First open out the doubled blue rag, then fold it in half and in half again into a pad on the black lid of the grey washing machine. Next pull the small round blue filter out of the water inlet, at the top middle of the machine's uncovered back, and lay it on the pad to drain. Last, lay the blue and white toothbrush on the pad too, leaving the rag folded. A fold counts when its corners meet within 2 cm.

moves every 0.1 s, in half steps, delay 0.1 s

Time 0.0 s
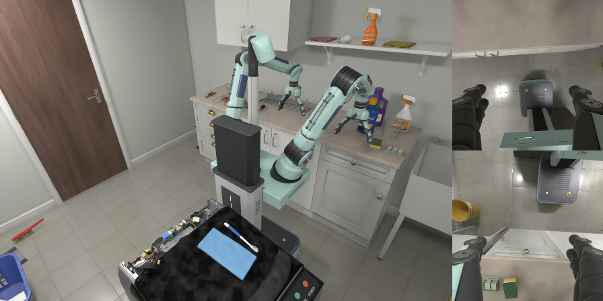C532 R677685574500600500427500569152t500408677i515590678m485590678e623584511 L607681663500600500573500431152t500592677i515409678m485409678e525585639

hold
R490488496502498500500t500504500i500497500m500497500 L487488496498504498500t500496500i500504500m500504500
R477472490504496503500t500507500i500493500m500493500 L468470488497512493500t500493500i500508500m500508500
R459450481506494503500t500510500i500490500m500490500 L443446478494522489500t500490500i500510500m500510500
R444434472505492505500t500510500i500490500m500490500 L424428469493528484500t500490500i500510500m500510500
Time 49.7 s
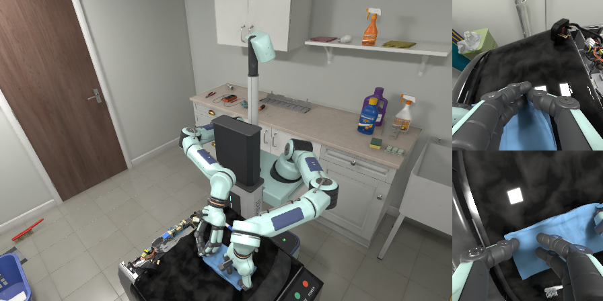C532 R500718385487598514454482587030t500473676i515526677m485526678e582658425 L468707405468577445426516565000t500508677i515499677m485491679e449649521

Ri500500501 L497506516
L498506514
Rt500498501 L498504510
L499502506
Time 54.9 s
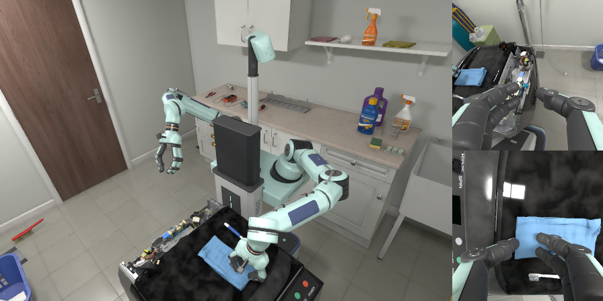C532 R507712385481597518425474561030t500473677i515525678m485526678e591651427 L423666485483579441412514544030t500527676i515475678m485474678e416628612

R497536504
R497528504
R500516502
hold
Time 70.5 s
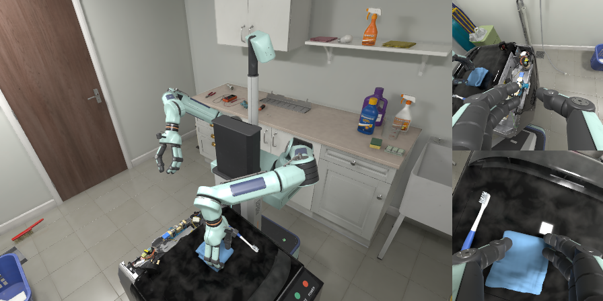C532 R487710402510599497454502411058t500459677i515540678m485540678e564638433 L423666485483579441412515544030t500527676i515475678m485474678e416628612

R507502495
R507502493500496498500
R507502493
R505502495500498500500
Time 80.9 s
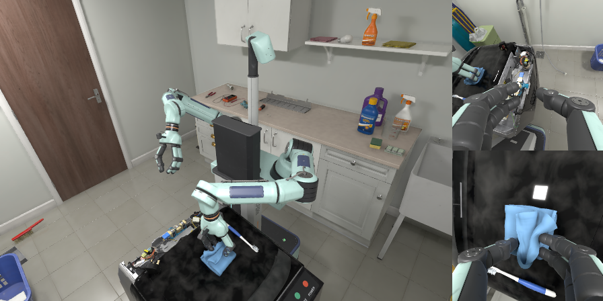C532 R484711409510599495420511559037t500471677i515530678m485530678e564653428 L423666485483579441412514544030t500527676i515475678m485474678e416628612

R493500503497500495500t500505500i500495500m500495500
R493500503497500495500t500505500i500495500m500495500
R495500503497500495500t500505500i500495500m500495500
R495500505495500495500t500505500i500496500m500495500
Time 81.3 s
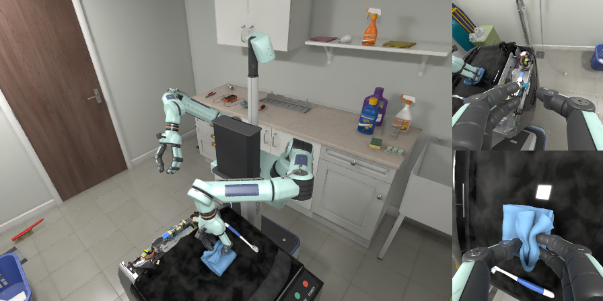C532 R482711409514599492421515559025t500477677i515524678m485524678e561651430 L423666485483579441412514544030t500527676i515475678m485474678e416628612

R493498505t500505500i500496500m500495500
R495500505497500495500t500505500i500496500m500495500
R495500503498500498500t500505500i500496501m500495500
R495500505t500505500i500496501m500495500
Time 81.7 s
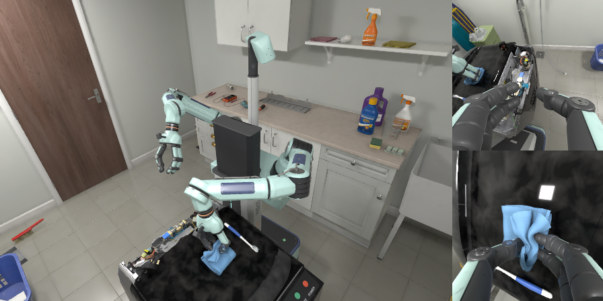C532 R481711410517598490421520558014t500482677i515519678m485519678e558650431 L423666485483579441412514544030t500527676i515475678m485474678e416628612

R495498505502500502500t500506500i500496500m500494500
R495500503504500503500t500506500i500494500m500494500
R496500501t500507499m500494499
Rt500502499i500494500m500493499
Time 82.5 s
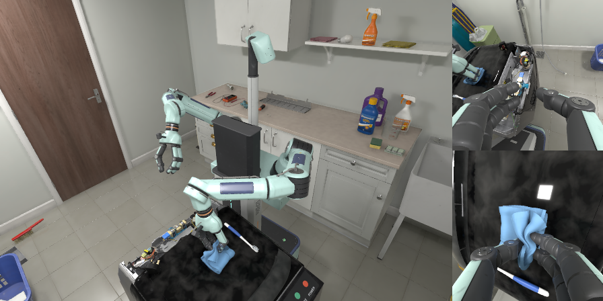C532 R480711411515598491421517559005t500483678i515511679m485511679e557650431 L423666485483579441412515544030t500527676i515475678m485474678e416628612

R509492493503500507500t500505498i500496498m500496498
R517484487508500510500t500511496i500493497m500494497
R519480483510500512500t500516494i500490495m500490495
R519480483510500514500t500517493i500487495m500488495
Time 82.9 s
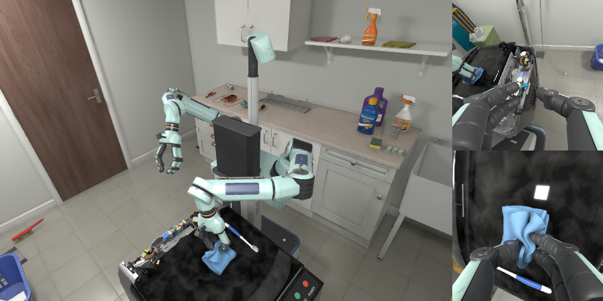C532 R482709410510599495420511559003t500484678i515510679m485509679e561650430 L423666485483579441412515544030t500527676i515475678m485474678e416628612

R519480483510500514500
R519480483510498512500
R512488490
R503496496502500502500
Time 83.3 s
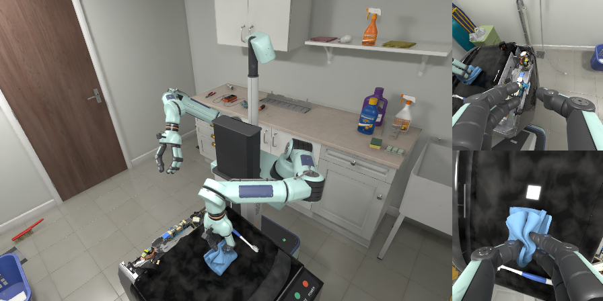C532 R486705406501600501419500559001t500485678i515509679m485509679e569651428 L423666485483579441412515544030t500527676i515475678m485474678e416628612

hold
hold
R502500500
R500500502
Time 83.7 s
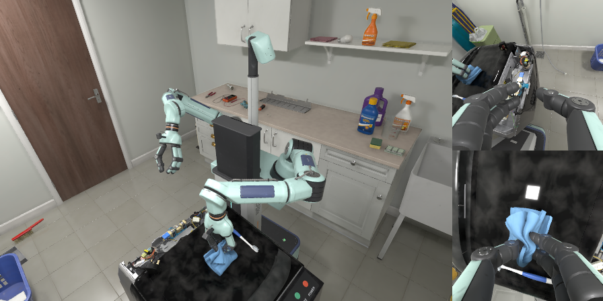C532 R486704406501600502419499559001t500485677i515509679m485509679e570652428 L423666485483579441412515544030t500527676i515475678m485474678e416628612

R493502507
R486506512502500502500
R481508515
R481508515503500505500
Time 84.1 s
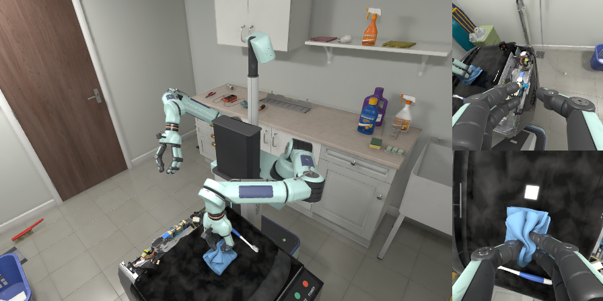C532 R484705408500600502419498559001t500485677i515509679m485509679e569652428 L423666485483579441412515544030t500527676i515475678m485474678e416628612

R481506517
R483506515502500502500
R490504510
hold
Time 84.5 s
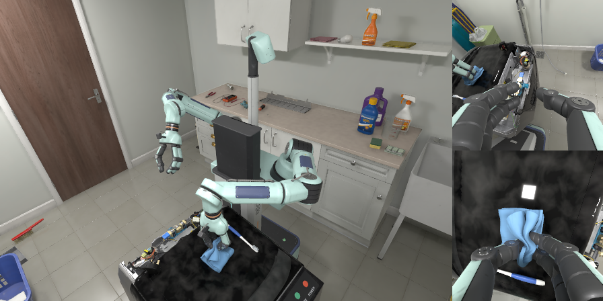C532 R480707411498600504420496559001t500485677i515509679m485509679e567653428 L423666485483579441412514544030t500527676i515475678m485474678e416628612

hold
hold
hold
Ri500488495
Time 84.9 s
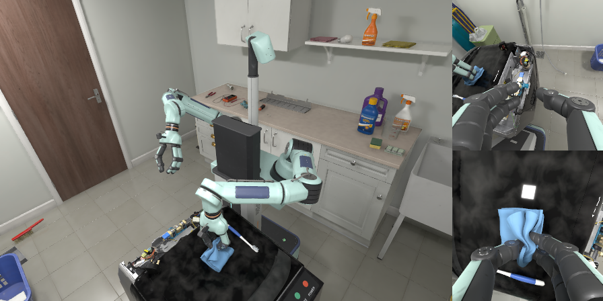C532 R480707411498600504420496559001t500485677i515509679m485509679e567654428 L423666485483579441412515544030t500527676i515475678m485474678e416628612

Rt500510495i500493496m500493496
Rt500500498i500503498m500504498
Rt500493499i500511499m500511499
Rt500491500i500512500m500512500
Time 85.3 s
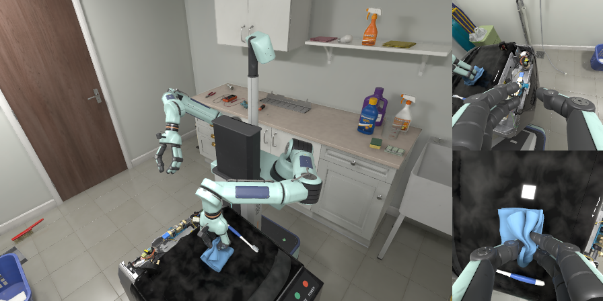C532 R480707411498600504420496559005t500484676i515512678m485511678e567654428 L423666485483579441412515544030t500527676i515475678m485474678e416628612

Rt500492500i500511500m500511500
Rt500496500i500505500m500505500
Rt500499500i500501500m500501500
Rt500501500i500499500
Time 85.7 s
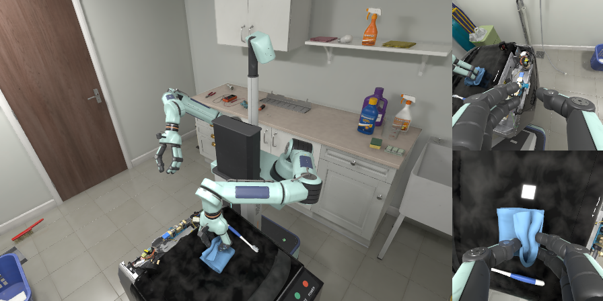C532 R480707411498600504420496559024t500476676i515523678m485522678e567654428 L423666485483579441412515544030t500527676i515475678m485474678e416628612

Ri500498499
Rt500505499i500496499m500496499
Rt500505499i500495499
Ri500497499
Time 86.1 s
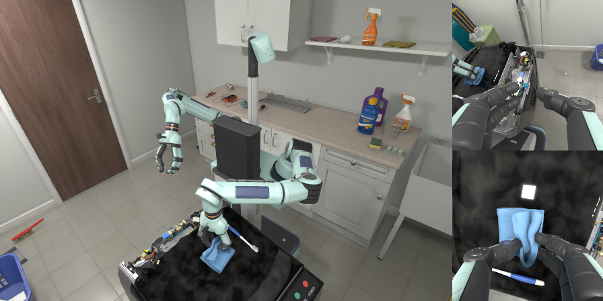C532 R480707411498600504420496559021t500478676i515521678m485521678e567654428 L423666485483579441412515544030t500527676i515475678m485474678e416628612

Ri500498500
hold
Rt500499500
hold
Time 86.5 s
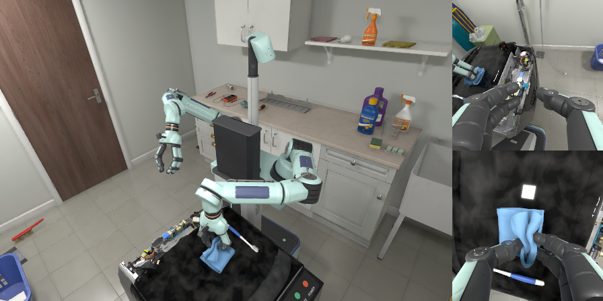C532 R480707411498600504420496559015t500481676i515518677m485519677e567654428 L423666485483579441412515544030t500527676i515475678m485474678e416628612

Ri500501500
hold
Rt500499501m500500501
hold
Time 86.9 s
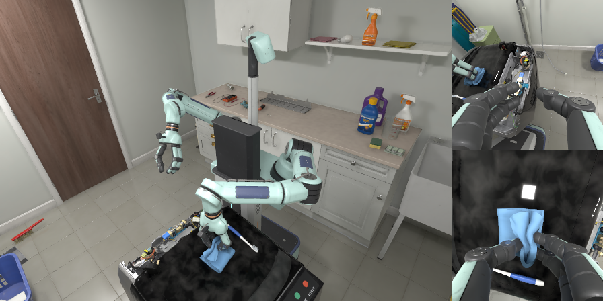C532 R480707411498600504420496559016t500480676i515519678m485518677e567654428 L423666485483579441412515544030t500527676i515475678m485474678e416628612

hold
hold
R502488500503500505500
R506480501505500507500
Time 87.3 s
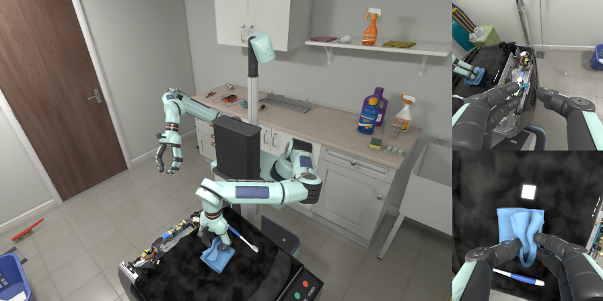C532 R480707411498600504420496559017t500479677i515519678m485519678e567654428 L423666485483579441412515544030t500527676i515475678m485474678e416628612

R506484501
R502494502502500502500
hold
R500500500
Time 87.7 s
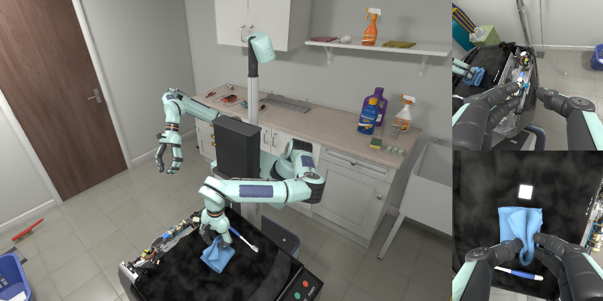C532 R481704412494600506420492559017t500479677i515519678m485519678e569653427 L423666485483579441412515544030t500527676i515475678m485474678e416628612

hold
Rt500501499i500499500
Rt500505498i500496499m500497498
Rt500509497i500493498m500494497
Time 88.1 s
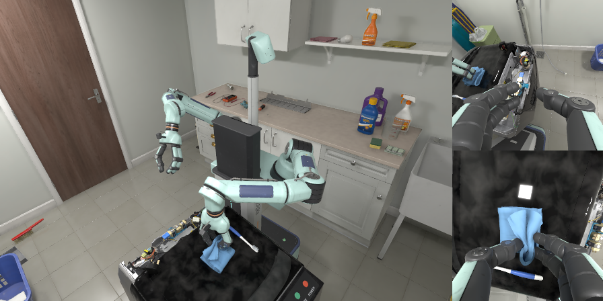C532 R481704411494600506420492559016t500480676i515519678m485519678e569653427 L423666485483579441412515544030t500527676i515475678m485474678e416628612

Rt500511496i500492497m500492497
hold
Ri500495499m500495499
Ri500495499
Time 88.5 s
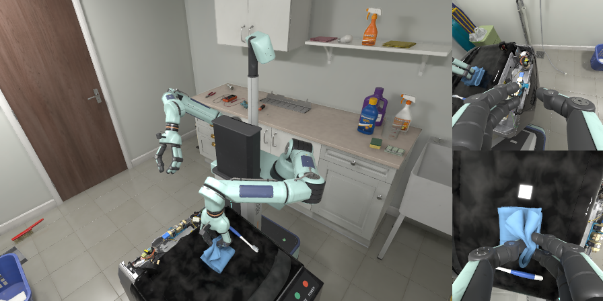C532 R481704411494600506420492559003t500487674i515514676m485512675e569653427 L423666485483579441412515544030t500527676i515475678m485474678e416628612

Rt500505499
Ri500495499
Rm500497499
Rt500506498i500494498m500496499
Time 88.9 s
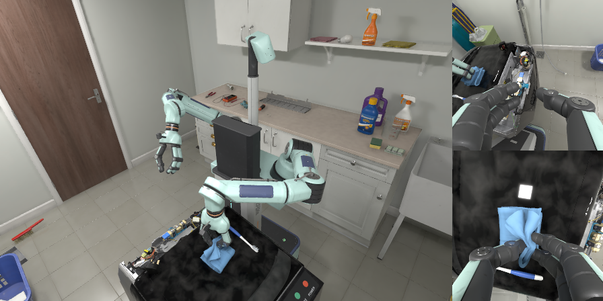C532 R481704411494600506420492559002t500488674i515513677m485511676e569653427 L423666485483579441412515544030t500527676i515475678m485474678e416628612

Ri500493498
Rm500496499
Rt500506498
Rm500496499
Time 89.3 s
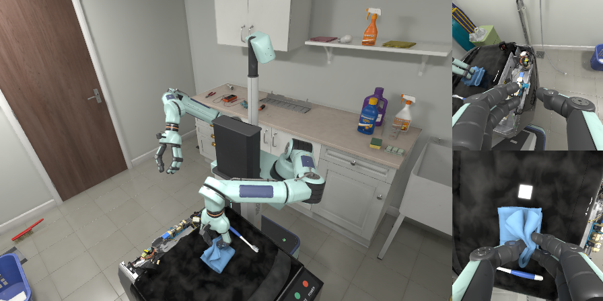C532 R481704411494600506420492559001t500488674i515513677m485511676e569653427 L423666485483579441412515544030t500527676i515475678m485474678e416628612

R509496493i500493498
R521492485t500507498m500495499
R526490480t500507497
R523492482t500508497i500492497
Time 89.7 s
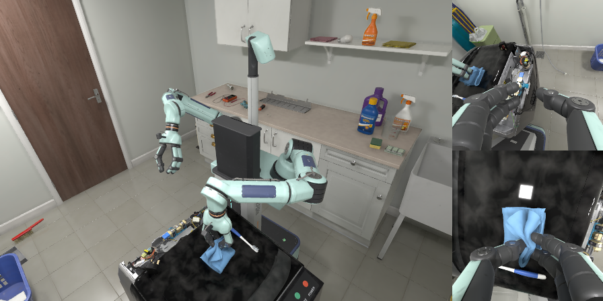C532 R483703409494600506420492559001t500488675i515513677m485510677e571653427 L423666485483579441412515544030t500527676i515475678m485474678e416628612

R516494489m500495498
hold
hold
hold
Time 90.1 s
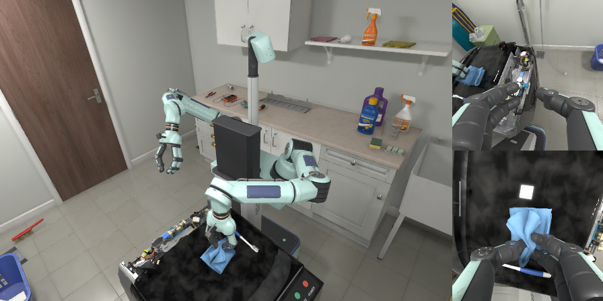C532 R486702408494600506420492559001t500488675i515513677m485510677e574652427 L423666485483579441412515544030t500527676i515475678m485474678e416628612

R505498495
R512496490
R519492485502500502500e517508495
R523490482504500503500
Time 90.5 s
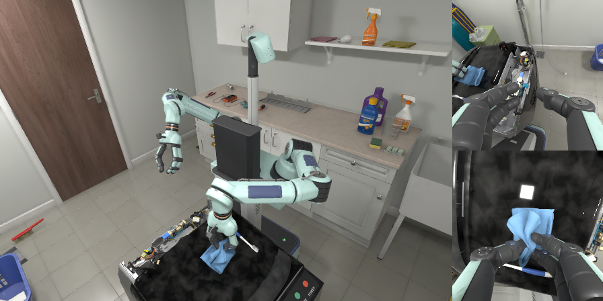C532 R488701406494600506420492559001t500488675i515513677m485510677e574652427 L423666485483579441412515544030t500527676i515475678m485474678e416628612

R528490480504500503500
R528492480502500502500
R525496482502500502500
R526502480502500502500
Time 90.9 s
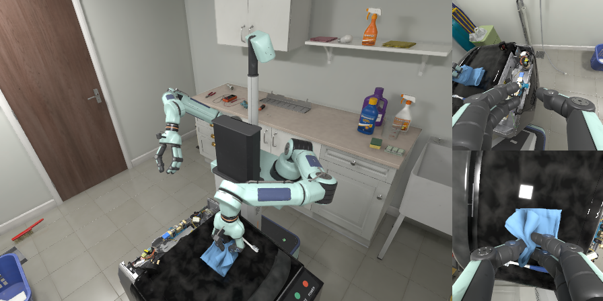C532 R493699402492599508420489559001t500488675i515513677m485510677e579653426 L423666485483579441412515544030t500527676i515475678m485474678e416628612

R523506482502500502500
R523508482502498502500
R523510484502500502500
R523512484502500502500
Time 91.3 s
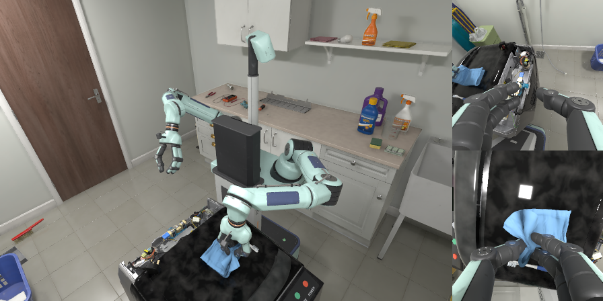C532 R498701398490599509420486558001t500488675i515513677m485510677e584654425 L423666485483579441412515544030t500527676i515475678m485474678e416628612

R518512487502500502500
R514508490502500502500
R507504495
hold
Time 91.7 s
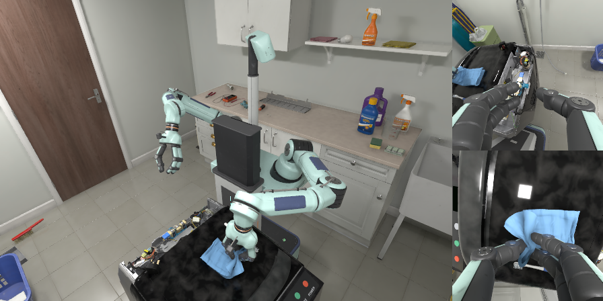C532 R502703396488599511420484558001t500488675i515513677m485510677e587657425 L423666485483579441412515544030t500527676i515475678m485474678e416628612

hold
R493498505497500495500
R484496511492500490500
R472494520489500484500
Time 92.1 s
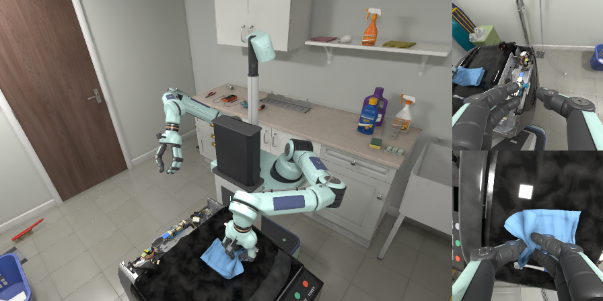C532 R501703396490599509420487559001t500488675i515513677m485510677e587657425 L424666485483579441412514544030t500527676i515475678m485474678e416628612

R468494523485500479500
R466494522483500479500
R466498522483500479500
R468500523485500481500m500495498
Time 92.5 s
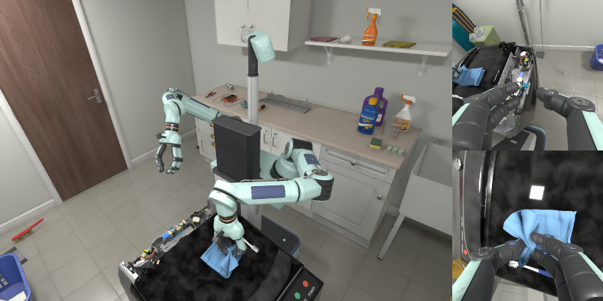C532 R495702400505600499420505559001t500488675i515512677m485510676e576650427 L423666485483579441412514544030t500527676i515475678m485474678e416628612

R470502523487500482500
R470504521487500483500
R470506521487500483500
R472508522487500483500
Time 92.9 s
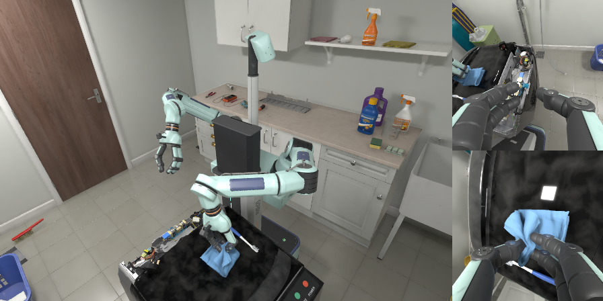C532 R488703405518598489421521558001t500488675i515512677m485510676e564645430 L423666485483579441412514544030t500527676i515475678m485474678e416628612

R472506520489500484500
R477506516490502486500t500509496
R483504513493502491500
R493502507497500495500
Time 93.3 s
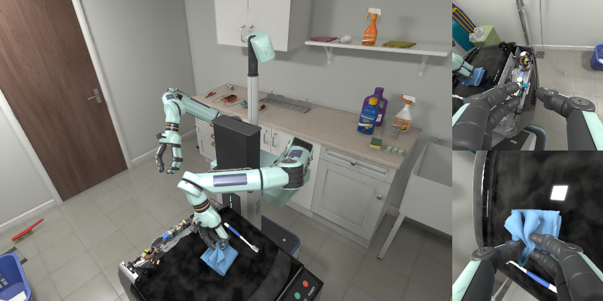C532 R484704408528594482424533556001t500487675i515512677m485509676e552642435 L423666485483579441412514544030t500527676i515475678m485474678e416628612

hold
hold
hold
R498498502t500507497i500494498m500497499
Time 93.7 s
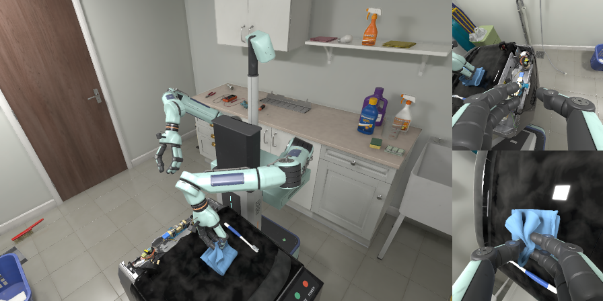C532 R483704409530593480425536556001t500487675i515512677m485509676e550642436 L423666485483579441412514544030t500527676i515475678m485474678e416628612

R493496503t500499499i500501500m500504501
Rt500490501i500510501m500512502
R498500502t500486501i500514501m500516502
Rt500487501i500513501
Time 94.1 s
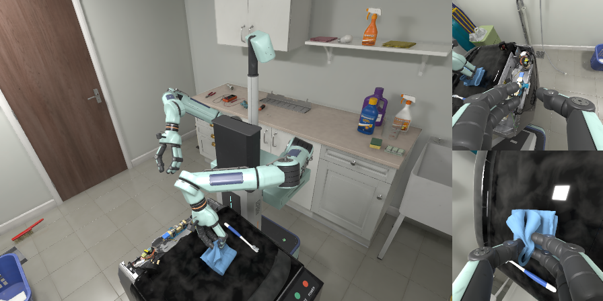C532 R482704409530593480425535556012t500482676i515517677m485516678e549642436 L423666485483579441412515544030t500527676i515475678m485474678e416628612

Rt500493500i500507500
R500498502t500498500i500502500
R498496502
R498494502
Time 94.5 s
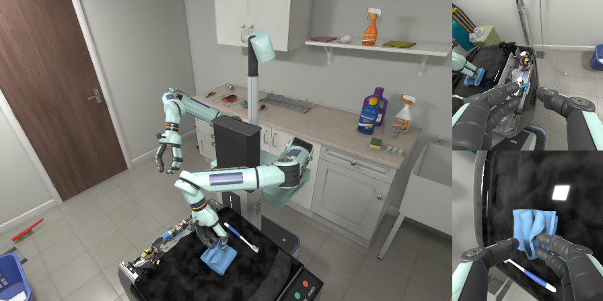C532 R482704409530593480425535556031t500472676i515526678m485526678e549642436 L423666485483579441412515544030t500527676i515475678m485474678e416628612

R498494502
R497494504
R495494503
R495494503
